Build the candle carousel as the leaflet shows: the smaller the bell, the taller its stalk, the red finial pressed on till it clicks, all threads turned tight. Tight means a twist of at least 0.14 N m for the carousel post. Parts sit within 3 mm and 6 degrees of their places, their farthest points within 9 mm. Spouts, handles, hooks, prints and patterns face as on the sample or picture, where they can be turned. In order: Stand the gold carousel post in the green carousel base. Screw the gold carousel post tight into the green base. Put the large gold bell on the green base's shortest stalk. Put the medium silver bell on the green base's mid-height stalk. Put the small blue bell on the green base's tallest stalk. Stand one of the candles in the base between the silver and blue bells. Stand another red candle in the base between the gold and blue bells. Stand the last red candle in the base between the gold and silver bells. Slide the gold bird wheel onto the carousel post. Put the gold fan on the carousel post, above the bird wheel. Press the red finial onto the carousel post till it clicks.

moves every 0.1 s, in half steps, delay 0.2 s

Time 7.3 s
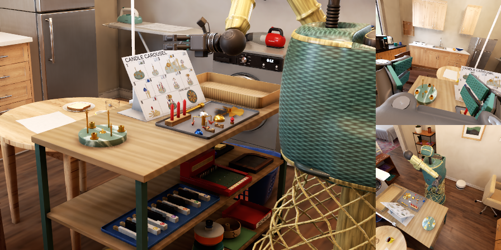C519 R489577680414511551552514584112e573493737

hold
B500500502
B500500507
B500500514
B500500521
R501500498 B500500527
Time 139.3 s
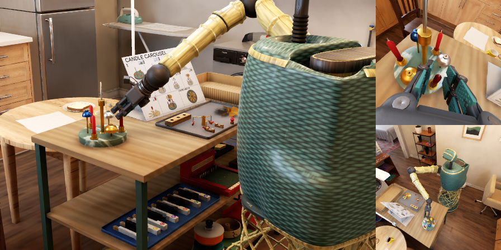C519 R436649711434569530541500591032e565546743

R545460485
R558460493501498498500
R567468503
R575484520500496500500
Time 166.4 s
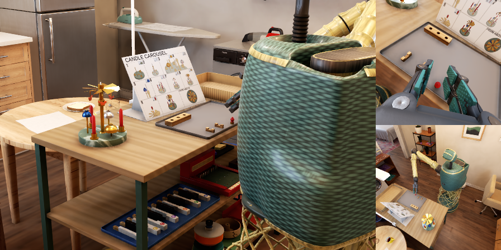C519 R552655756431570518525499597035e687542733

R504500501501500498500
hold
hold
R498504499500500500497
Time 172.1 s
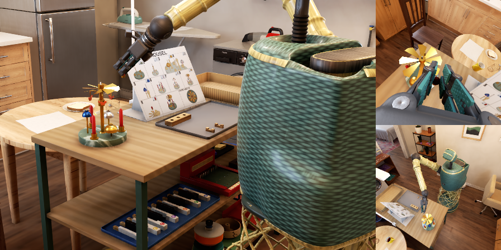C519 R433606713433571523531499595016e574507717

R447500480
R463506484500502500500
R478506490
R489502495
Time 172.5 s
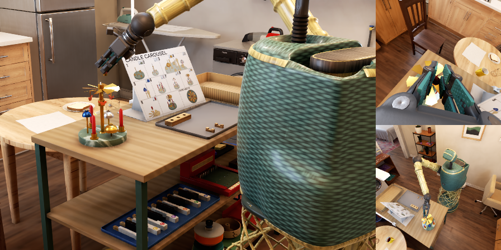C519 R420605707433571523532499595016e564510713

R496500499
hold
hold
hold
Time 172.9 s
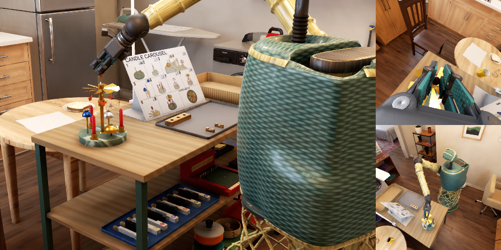C519 R417605707433571524533499595016e562511713

R500504500
R500508500
R500514500
R500518500
R501520498
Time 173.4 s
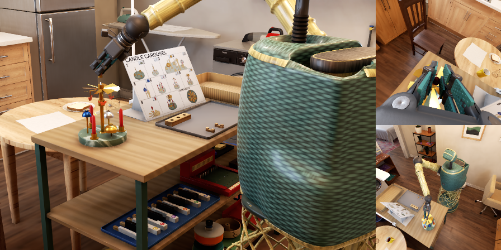C519 R417607707433571524533499595016e561511713

R501518498
R500516500
R500516500
R500514500
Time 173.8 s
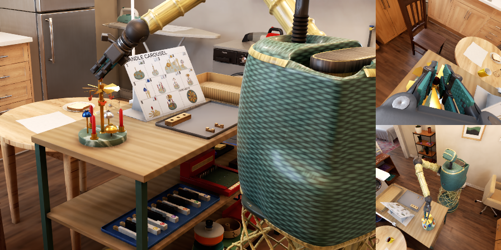C519 R417611707433571524533499595016e560512713

R500510500e493498494
Re496498493
hold
R500502500
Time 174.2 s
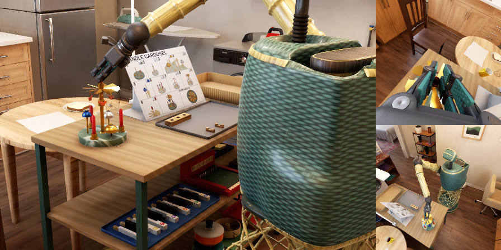C519 R417613707433570524533499595016e559512712

R500498500
R500496500
R500492500
hold
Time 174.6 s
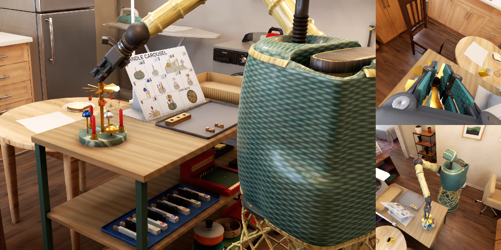C519 R417613707433571524533499595016e559512712

hold
R501492498500500500515
hold
hold
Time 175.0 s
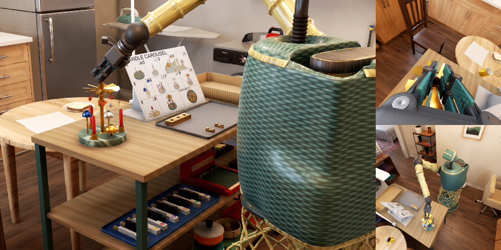C519 R417613707434571523533499595016e559512712

hold
hold
hold
hold
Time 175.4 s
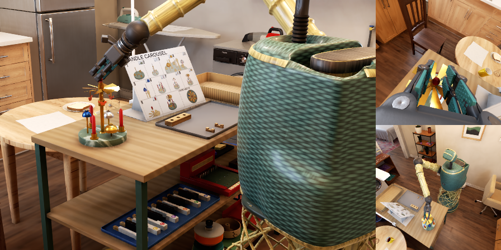C519 R417612707434571523533499595031e559512712

hold
hold
hold
R500502500
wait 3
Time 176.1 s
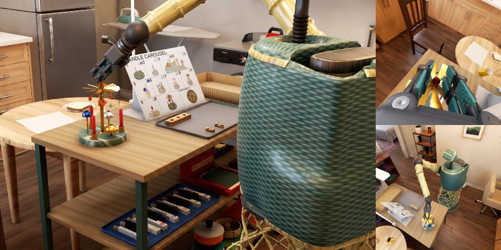C519 R417612707434571523533499595031e559512712

R502496501500500500540
R504492499500500500540
R509482496500500500540
R516472494500500500540
R530464489502500501540
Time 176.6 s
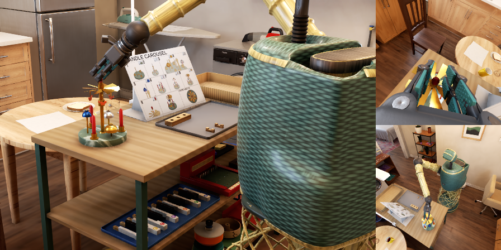C519 R418611707434571523533499595031e561511712

R546458483502500501537
R567460474500500500500
R584464472
R591470470
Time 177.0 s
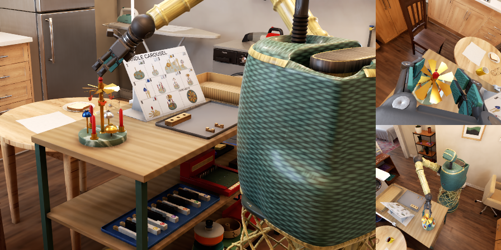C519 R426603704433570524533499594078e571504711

R591474468
R579478473
R561482479
R537490485
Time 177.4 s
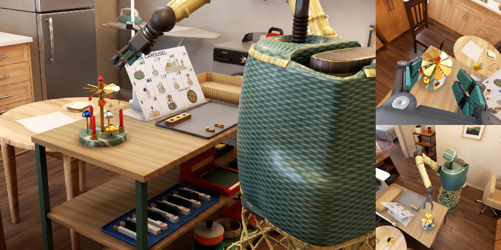C519 R445597697433570524533499594079e587496710

R519496492
hold
hold
hold
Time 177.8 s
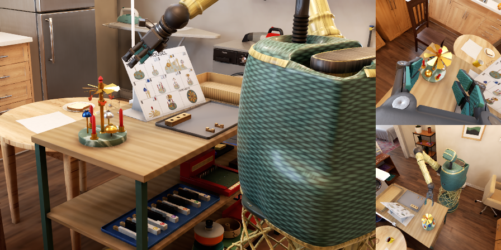C519 R453594695433570524533499594079e593494709

R501500498
hold
hold
hold
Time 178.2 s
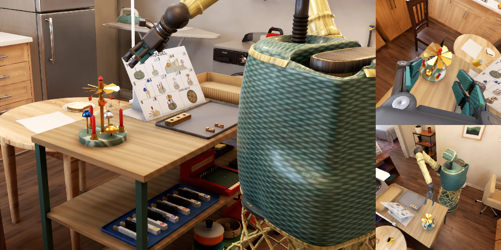C519 R453594694433571524533499594080e593494709

hold
hold
R500500500
hold
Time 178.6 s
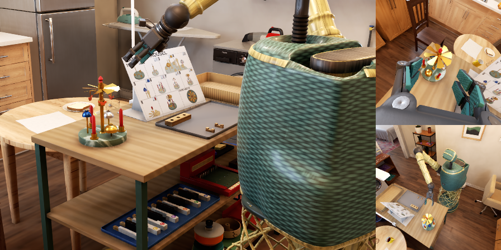C519 R453594695433571524533499594079e593494709

hold
hold
hold
hold
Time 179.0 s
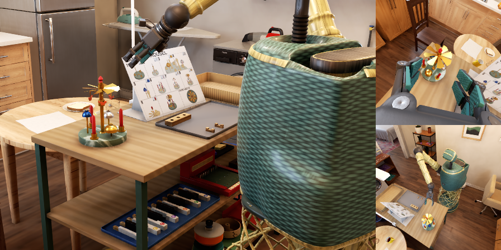C519 R453594695433571524533499594079e593494709

done
